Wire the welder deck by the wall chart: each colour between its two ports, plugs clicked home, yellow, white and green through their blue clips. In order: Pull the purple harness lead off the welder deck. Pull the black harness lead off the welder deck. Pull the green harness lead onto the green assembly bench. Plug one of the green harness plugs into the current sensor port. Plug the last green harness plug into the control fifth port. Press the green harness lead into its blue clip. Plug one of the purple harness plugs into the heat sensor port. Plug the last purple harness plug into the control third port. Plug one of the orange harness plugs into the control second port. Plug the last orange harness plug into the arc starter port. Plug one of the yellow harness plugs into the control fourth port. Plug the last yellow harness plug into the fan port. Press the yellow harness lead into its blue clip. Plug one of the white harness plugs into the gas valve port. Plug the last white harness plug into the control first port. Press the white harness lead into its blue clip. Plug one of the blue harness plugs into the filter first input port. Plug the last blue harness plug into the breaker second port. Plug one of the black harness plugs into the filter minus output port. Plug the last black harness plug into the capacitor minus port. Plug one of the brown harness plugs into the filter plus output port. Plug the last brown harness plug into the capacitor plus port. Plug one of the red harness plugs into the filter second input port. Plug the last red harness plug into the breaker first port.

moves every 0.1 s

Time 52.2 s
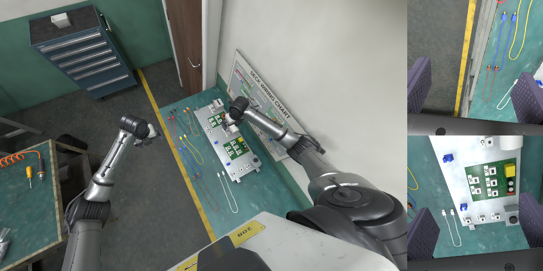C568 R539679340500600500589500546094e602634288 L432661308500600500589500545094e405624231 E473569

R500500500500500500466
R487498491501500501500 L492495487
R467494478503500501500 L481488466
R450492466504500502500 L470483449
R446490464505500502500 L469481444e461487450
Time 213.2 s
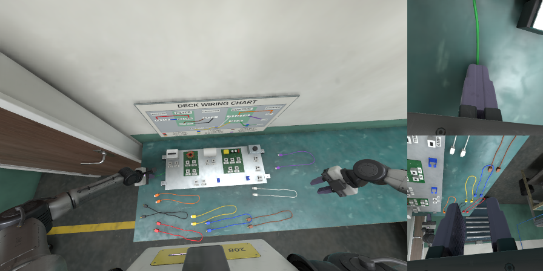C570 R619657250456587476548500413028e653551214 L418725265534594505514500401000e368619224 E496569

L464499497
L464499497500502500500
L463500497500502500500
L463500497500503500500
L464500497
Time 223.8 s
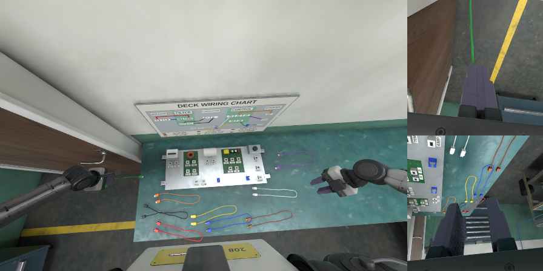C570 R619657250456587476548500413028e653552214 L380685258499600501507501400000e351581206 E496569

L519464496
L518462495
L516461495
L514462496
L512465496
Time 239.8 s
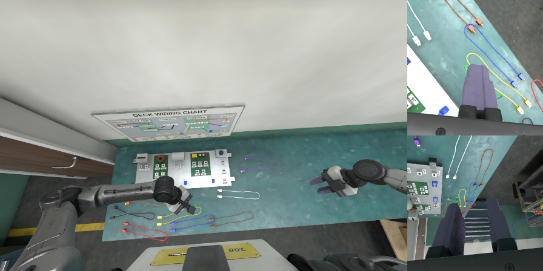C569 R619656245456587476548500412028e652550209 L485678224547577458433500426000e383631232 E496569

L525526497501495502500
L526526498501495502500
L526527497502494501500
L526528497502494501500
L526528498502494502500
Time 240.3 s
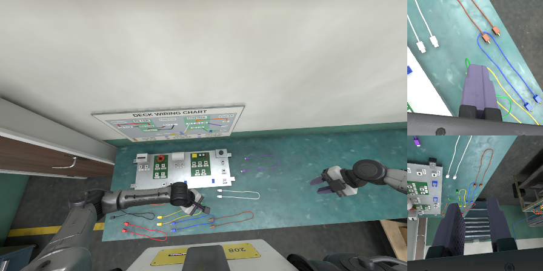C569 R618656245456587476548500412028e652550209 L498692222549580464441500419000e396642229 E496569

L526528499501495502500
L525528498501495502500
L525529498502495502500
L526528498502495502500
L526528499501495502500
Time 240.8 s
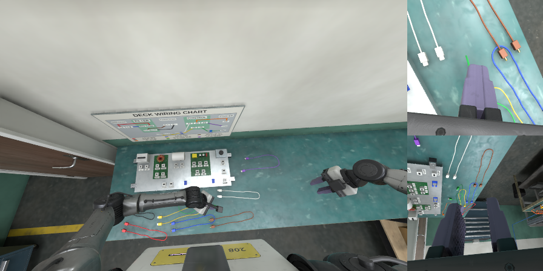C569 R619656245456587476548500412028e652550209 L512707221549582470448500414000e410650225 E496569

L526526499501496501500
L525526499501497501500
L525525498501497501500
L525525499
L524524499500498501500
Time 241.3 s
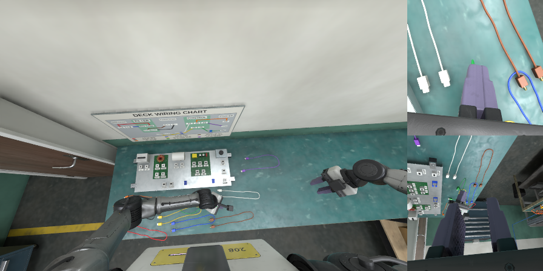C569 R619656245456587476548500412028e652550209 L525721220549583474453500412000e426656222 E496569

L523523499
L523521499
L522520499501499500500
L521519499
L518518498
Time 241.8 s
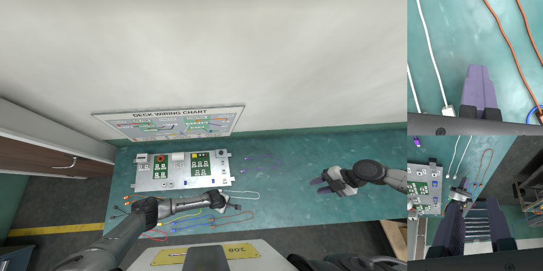C569 R619656245456587476548500412028e652550209 L537732220549584475455500411000e441658220 E496569

L515514499
L511509499
L505505500
hold
hold
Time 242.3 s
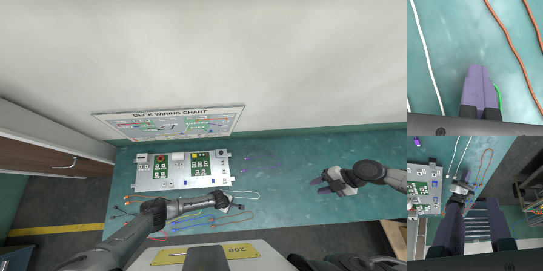C569 R619656245456587476548500412028e652550209 L542736219549584475455500411000e448658220 E496569

hold
hold
L500500500
hold
hold
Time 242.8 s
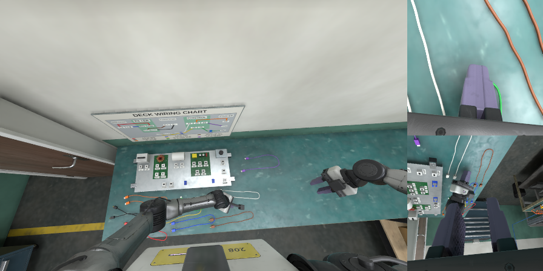C569 R619656245456587476548500412028e652550209 L542736219549584475455500411000e448658220 E496569

hold
hold
L500492500
L501483500
L501472500
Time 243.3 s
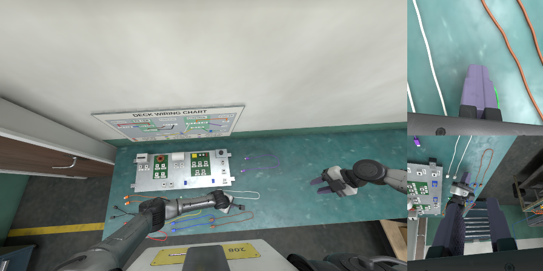C569 R619656245456587476548500412028e652550209 L542733219549584475455500411000e447658220 E496569

L502465500
L504459500
L506458500
L511459499499500499500
L515467499499500498500
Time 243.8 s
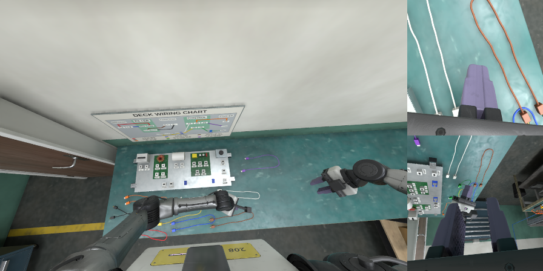C569 R619656245456587476548500412028e652550209 L544713219549584475455500411000e442658222 E496569

L518492500499500498500
L518519500498500498500
L515534500498500497500
L512535500
L509533500500500498500
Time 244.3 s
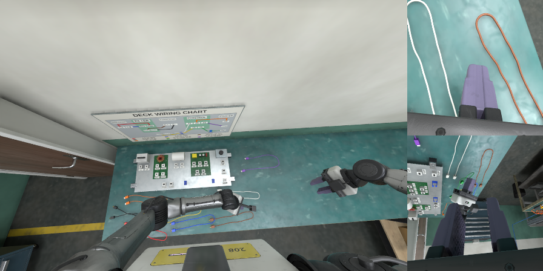C569 R618656245456587476548500412028e652550209 L553720219552581473455500411000e451657221 E496569

L508532499499500498500
L507529500
L506525501500499499500
L504519501500499499500
L502514500500500499500
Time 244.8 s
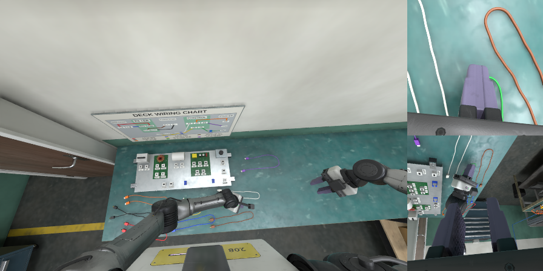C569 R619656245456587476548500412028e652550209 L556734219555579473456500410000e461656219 E496569

L501507500
hold
hold
L500500500
hold
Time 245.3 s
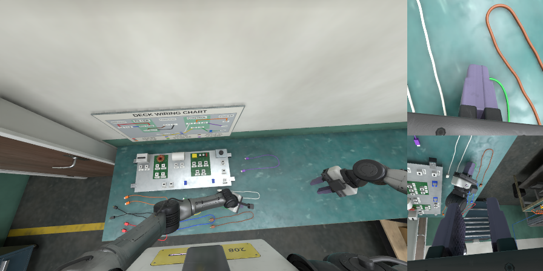C569 R619656245456587476548500412028e652550209 L556736219555579473455500411000e463656219 E496569

hold
hold
hold
hold
hold
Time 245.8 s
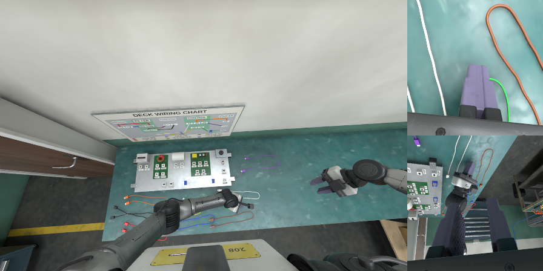C569 R619656245456587476548500412028e652550209 L556736219555579473455500411000e463656219 E496569

hold
hold
hold
hold
hold
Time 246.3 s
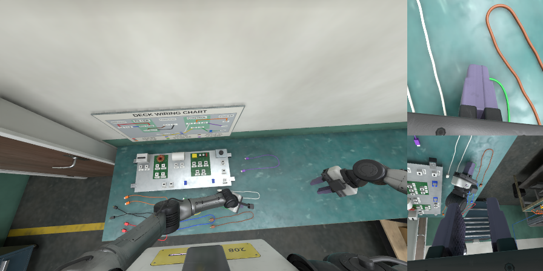C569 R619656245456587476548500412028e652550209 L556736219555579473455500411000e463656219 E496569

hold
hold
hold
hold
hold
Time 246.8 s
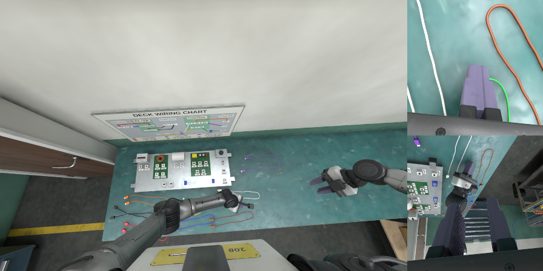C569 R619656245456587476548500412028e652550209 L556736219555579473455500411000e463656219 E496569

hold
hold
hold
hold
hold
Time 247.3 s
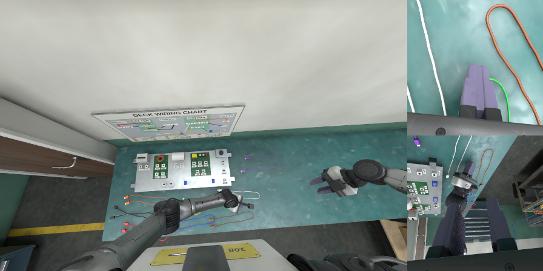C569 R619656245456587476548500412028e652550209 L556736219555579473455500411000e463656219 E496569

hold
hold
hold
hold
hold
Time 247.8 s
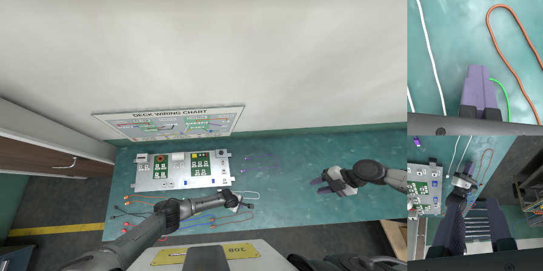C569 R619656245456587476548500412028e652550209 L556736219555579473455500411000e463656219 E496569

hold
hold
hold
hold
hold
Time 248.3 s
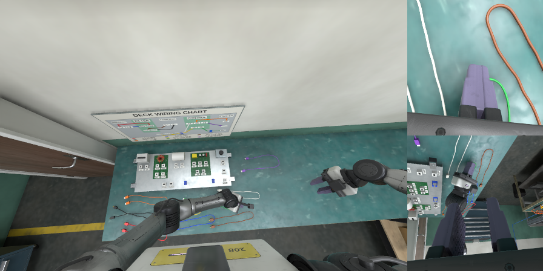C569 R619656245456587476548500412028e652550209 L556736219555579473455500411000e463656219 E496569

hold
L500500500500500500524
hold
hold
hold
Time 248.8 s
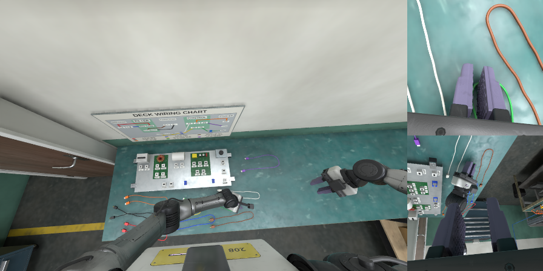C569 R619656245456587476548500412028e652550209 L556736219555579473455500411014e463656219 E496569

hold
hold
hold
hold
L499498500
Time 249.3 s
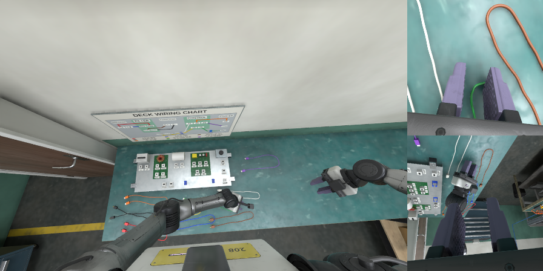C569 R619656245456587476548500412028e652550209 L556736219555579473455500411024e463656219 E496569

L499493500500500501500
L497487500501500503500
L494482499502500504500
L491478498502500504500
L488474498502500505500
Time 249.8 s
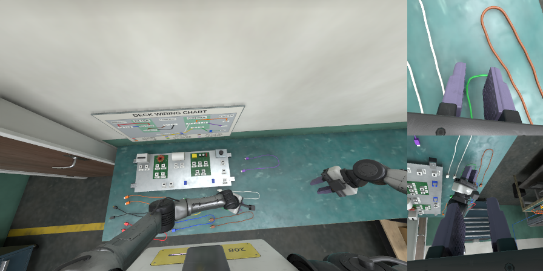C569 R619656245456587476548500412028e652550209 L554729219551582474455500411024e456657220 E496569

L485470498503500506500e478502507
L482468499504500507500
L475470500503500507500
L468472502503500507500
L460476505503500508500
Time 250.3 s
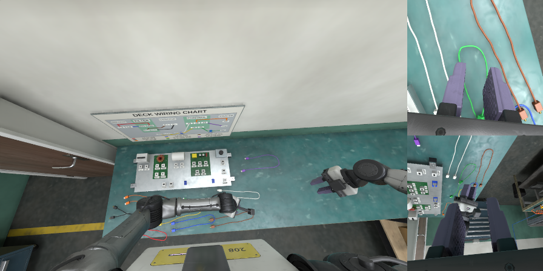C569 R619656245456587476548500412028e652550209 L545714218542588479456500410024e443657223 E496569

L454479508503501507500
L450483510503501507500
L448486512503500506500
L446488512502500506500
L444490513502500506500
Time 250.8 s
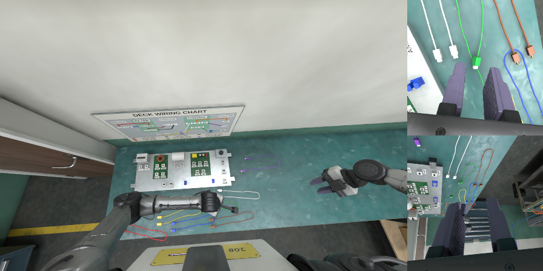C569 R619656245456587476548500412028e652550209 L517703224531594485456500410024e421653227 E496569

L444490514502501506500
L444490514502502506500
L443489515503502505500
L442488516503503505500
L442487516502504505500
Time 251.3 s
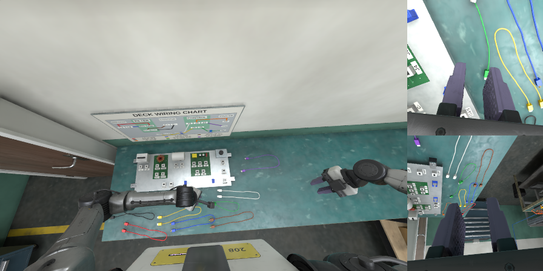C569 R619656245456587476548500412028e652550209 L488698232521597489453500412024e397642229 E496569

L444486516502506505500
L443484515503507505500
L443483515503507505500
L443483516503507505500
L443482516503508504500
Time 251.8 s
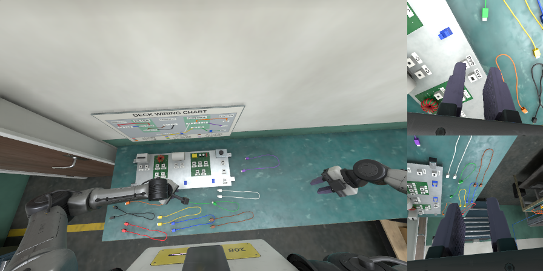C569 R619656245456587476548500412028e652550209 L458689240512599492443500418024e375624229 E496569

L442481516503509504500
L443480516503509504500
L443480516503510504500
L443479516503511504500
L442478516503511504500
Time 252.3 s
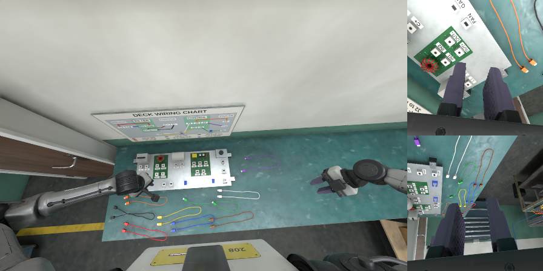C569 R619656245456587476548500412028e652550209 L431680248505600496431501428024e358600220 E496569

L442478516503511504500
L453479513503502503500
L471481508502485501500
L485483504500473500500
L489483502500468500500
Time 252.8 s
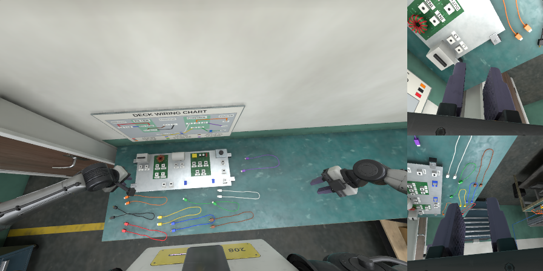C569 R619656245456587476548500412028e652550209 L408668255501600500438500422024e351584210 E496569

L489483502500468501500
L489483502500468501500
L489483502500468500500
L489483502500468500500
L489483502500469500500
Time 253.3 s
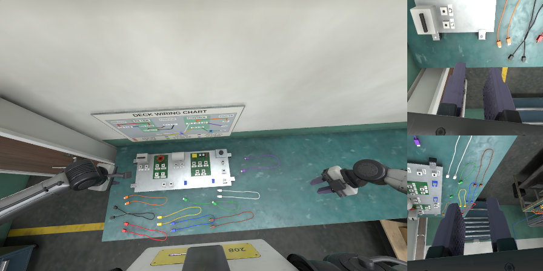C569 R619656245456587476548500412028e652550209 L402659256500600500491500400024e350578204 E496569

L489483503500469500500
L489483502500469500500
L489483502500468500500
L489483502500468500500
L489483503500468499500
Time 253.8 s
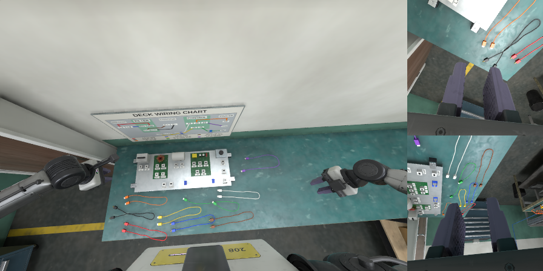C569 R619656245456587476548500412028e652550209 L397650257500600500546500411024e349571199 E496569

L489483502500469499500
L489483502500469500500
L489483502500468500500
L489483503500468500500
L488483502499468500500
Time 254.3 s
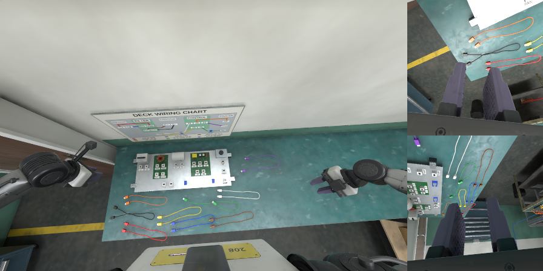C569 R619656245456587476548500412028e652550209 L391641258500600500587500451024e349566194 E496569

L489483502500469500500
L489483502500469500500e500494490
L489483502500468500500e501498492
L491486503500475500500
L495493501500487500500
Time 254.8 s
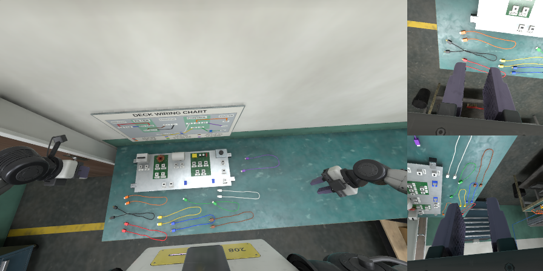C569 R618656251456587476549500413028e652550216 L385632263500600500600500504024e349563193 E496569

hold
hold
hold
R500502500 L500502500
R500507500e500507500 L500508500e500507501
R500515500e500515500 L500515500e500515500
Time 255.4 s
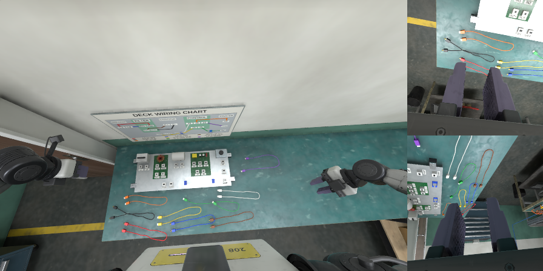C569 R618656251456587476549500413028e652551216 L384632263500600500600500507024e349563193 E496569

R500523500e500523500 L500522500e500521501
R500527500e501527501 L500527500e500524502
R500524500e501523501 L500524500e500521501
R500519500e500518501 L500519500e500518501
R500518500e500518500 L500518499e500518500
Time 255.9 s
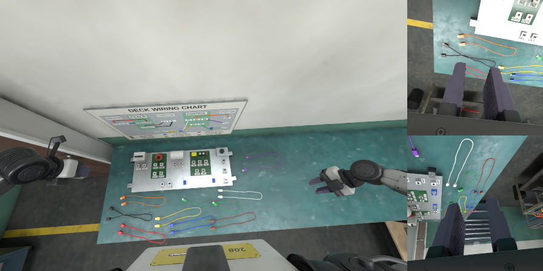C568 R621660254456587476549500413028e655554219 L387637266500600500600500507024e352565196 E496569

R500517500e500517499 L500518499e500518500
R500515500e500516499 L500515501e500516500
R500516500e500516500 L500516500e500516500
R500516500e500515500 L500515500e500516500
R500516500e500516500 L500516500e500516500
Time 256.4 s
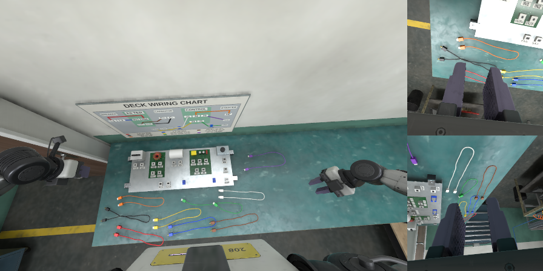C568 R621655250456587477547500412028e654549215 L388632266500600500600500505024e351561197 E496569

R500514500e499515500 L500515500e500516500
R500510500e499510499 L500510500e500515498
Re499504499
hold
hold
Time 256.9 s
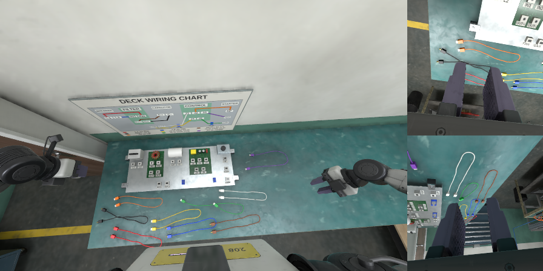C569 R619657246456587476549500413028e653551211 L386634258500600500600500507024e351565188 E496569

hold
hold
R490503496499504501500
R478506492499508503500
R465511488498512505500
R457514486498515506500
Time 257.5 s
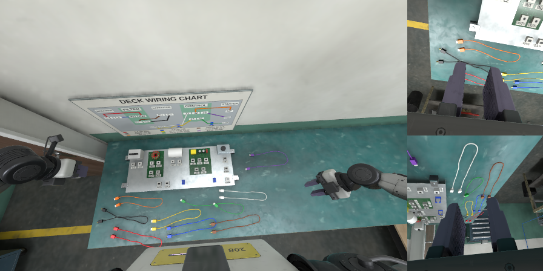C569 R613659244452585478542500409028e653553212 L386634258500600500600500507024e351565188 E496569

R450516483498517507500
R447517481498519507500
R445518481498520508500
R448517482499519508500
R461513486500514506500
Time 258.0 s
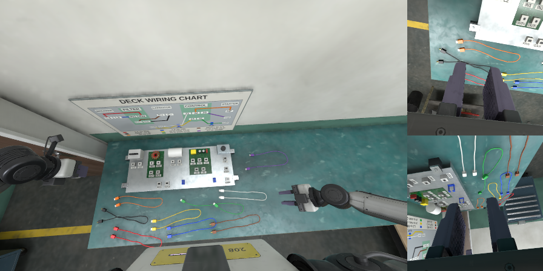C569 R585669234436577495508500400028e654566213 L386634258500600500600500507024e351565188 E496569

R474508491500509504500
R482506494500507502500
R483506494500506502500
R483506494500506502500
R483506494500506503500
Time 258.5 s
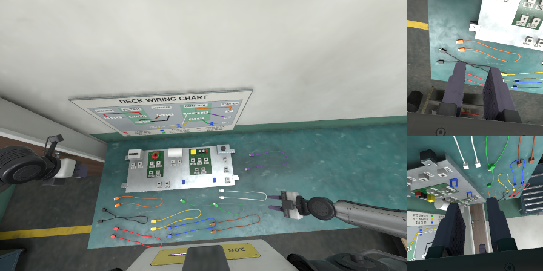C569 R574673230432573504494500400028e654575213 L386634258500600500600500507024e351565188 E496569

R485506495500505502500
R488505496500504501500
R490504497500504501500
R490503497500504501500
R491504497500504500500e500514489 Le500508498
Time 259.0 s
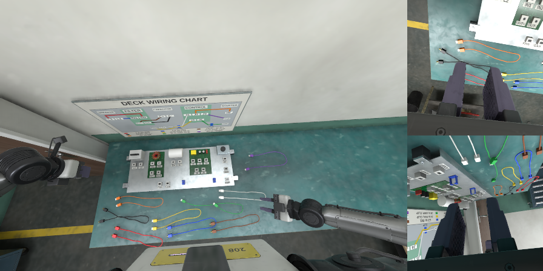C568 R567674234429570510486499401028e653581217 L386633265500600500600500506024e350561196 E496569

R491503497501504500500e501513488
R491504496501504500500e501515487 Le501510497
R490497498501504501500e499510485
R489499497501504501500e498510483
R491504496500504501500e497513483
